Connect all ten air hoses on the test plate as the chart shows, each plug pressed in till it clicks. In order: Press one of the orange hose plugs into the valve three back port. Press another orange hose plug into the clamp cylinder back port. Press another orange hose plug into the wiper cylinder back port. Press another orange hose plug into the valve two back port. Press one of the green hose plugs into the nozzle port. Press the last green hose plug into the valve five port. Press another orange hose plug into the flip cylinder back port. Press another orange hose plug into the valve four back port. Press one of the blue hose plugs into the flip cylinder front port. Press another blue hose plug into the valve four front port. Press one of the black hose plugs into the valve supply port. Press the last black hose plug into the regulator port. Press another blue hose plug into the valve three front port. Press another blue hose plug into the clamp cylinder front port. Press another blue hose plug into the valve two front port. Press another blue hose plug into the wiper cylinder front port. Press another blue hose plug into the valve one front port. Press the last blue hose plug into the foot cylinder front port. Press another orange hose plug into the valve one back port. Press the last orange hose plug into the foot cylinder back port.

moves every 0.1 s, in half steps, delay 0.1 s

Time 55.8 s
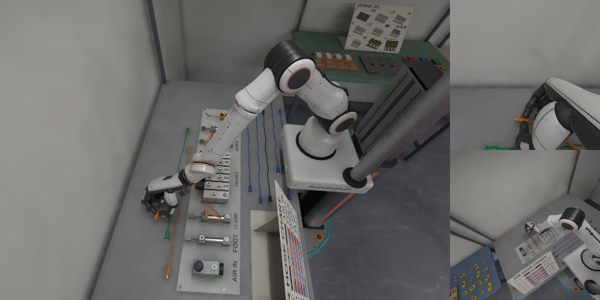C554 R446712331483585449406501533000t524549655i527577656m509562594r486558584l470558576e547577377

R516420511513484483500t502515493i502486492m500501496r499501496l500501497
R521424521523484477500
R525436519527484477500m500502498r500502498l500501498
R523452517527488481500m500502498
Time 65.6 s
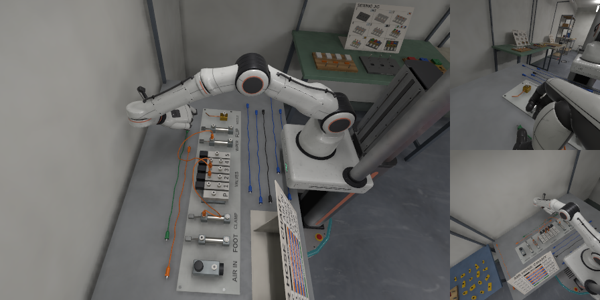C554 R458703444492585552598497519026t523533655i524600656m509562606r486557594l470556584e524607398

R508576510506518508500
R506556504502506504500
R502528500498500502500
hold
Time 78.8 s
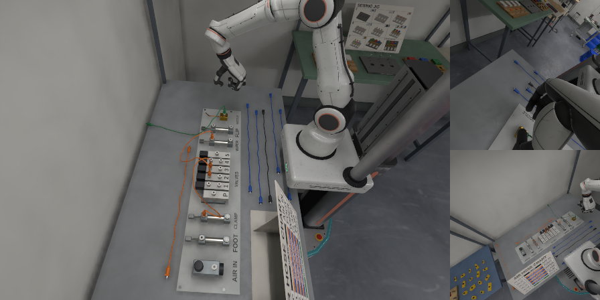C554 R507684487472596504595527515026t523533655i523600656m509562605r486557594l470556584e568563424

R375510517538452504500
R372512502534454505500
R374514492530456505500
R375516482528458507500
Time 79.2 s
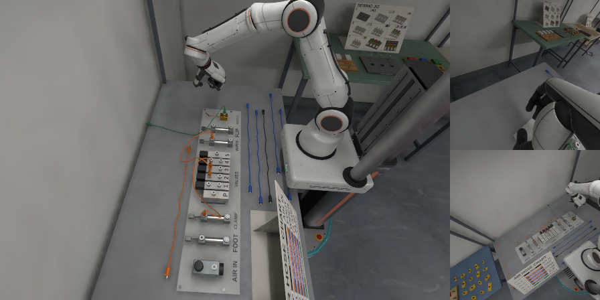C554 R479687490467593516583520553026t523533655i523600656m509562605r486557594l470556584e556570421

R377516473524460509500
R382518463522460509500
R384520455520460509500
R388524445518462509500
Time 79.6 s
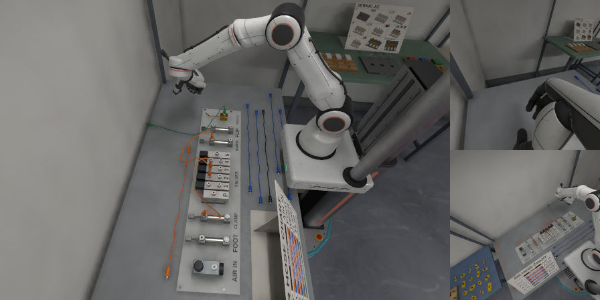C554 R452691483458589519562512577026t523533655i523600656m509562605r486557594l470556584e545578416

R391526437516462509500
R401530430514462509500
R403534422512460509500
R414540418510462506500
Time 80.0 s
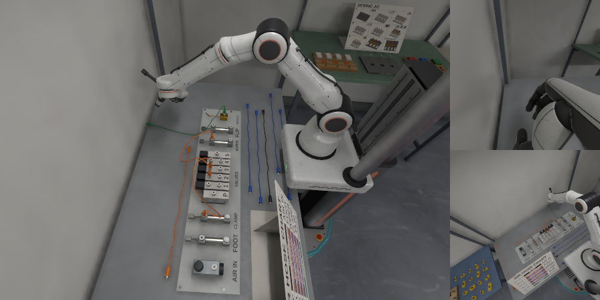C554 R429697468450585515537505593026t523533655i523600656m509562605r486557594l470556584e537586410

R424546415510464504500
R440554419508468504500
R459558434504474502500
R478556461502484500500
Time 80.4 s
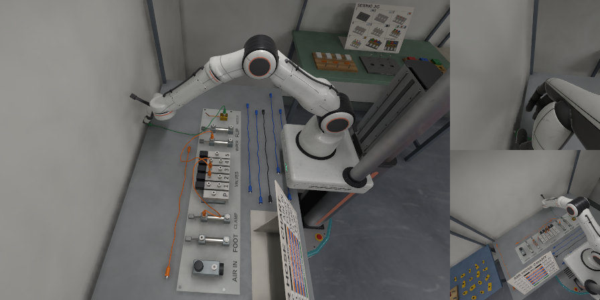C554 R415709451446584508515500599026t523533655i523600656m509562605r486557594l470556584e530595405

R493552482500492502500
R500530496
R502510500
R502498500
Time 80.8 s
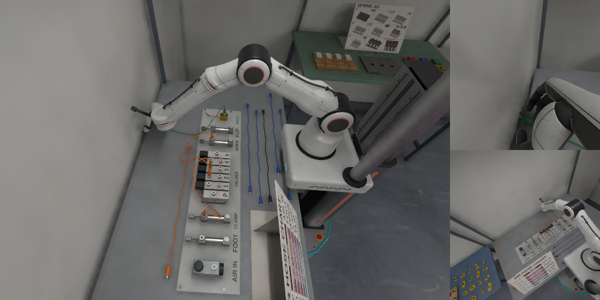C554 R413716448445584506512500599026t523533655i523600656m509562605r486557594l470556584e528599404

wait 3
R502498502
R504498502
hold
hold
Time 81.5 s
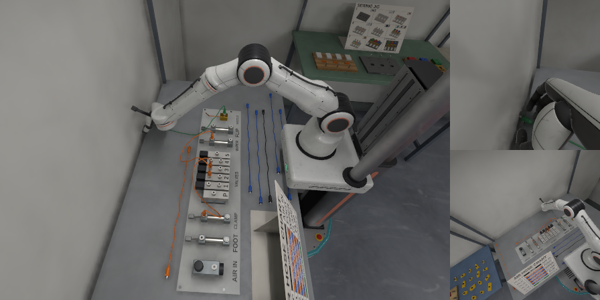C554 R414716449445584506512500599026t523533655i523600656m509562605r486557594l470556584e528599404

hold
R503512516t501508500i500495500
R505526530500502500500
R505530528i501495500
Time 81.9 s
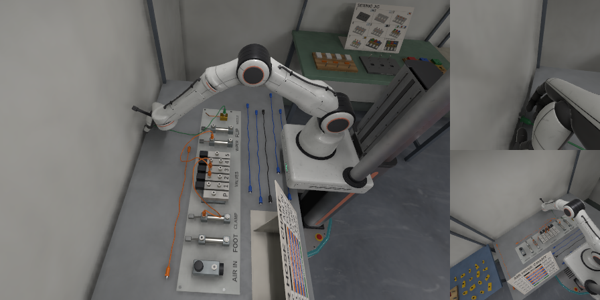C554 R414719452446584507513500599019t524539655i524596657m509562605r486557594l470556584e527601406

R503522514500502500500i501495500
R504520504i500495500
R502516502i500495500
R502512500t500502500i500495500
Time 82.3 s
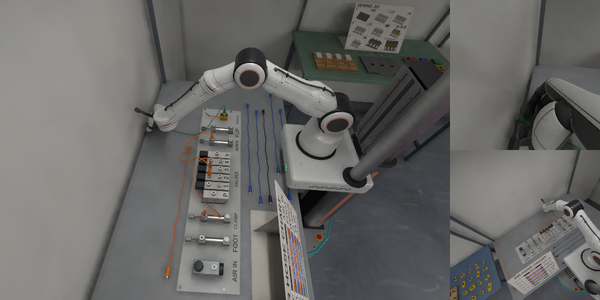C554 R414724454446584507513500599014t524541655i524591657m509562605r486557594l470556584e525605407

R502506500t501503500i501495500
R502504500t500504500i501495500
Ri501495500
Rt499503500i500495500
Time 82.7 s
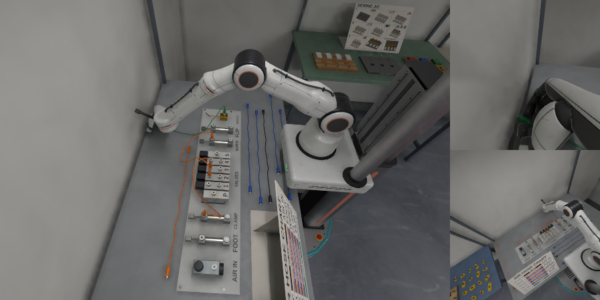C554 R414724454446584507513500599007t525545654i526585657m509562605r486557594l470556584e525605407

Rt499503500i500495500
Rt499504500i500495500
Rt499504500i500495500
Rt499504500i500495500
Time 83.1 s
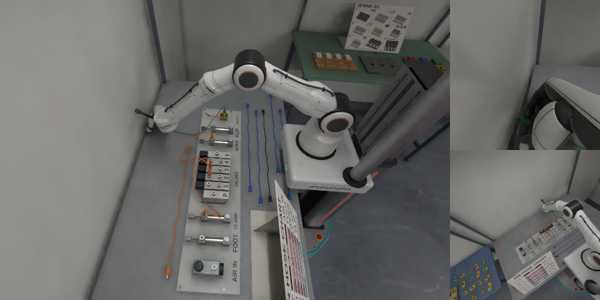C554 R414724454446584507513500599002t525548654i526580657m509561605r486557594l470556584e525605407

Rt500502499i501497498
Rt501507496i502493495m500500496r500500496l501500497
Rt501513494i502488492m500499495
Rt501513494i502488493r500500496l501501496
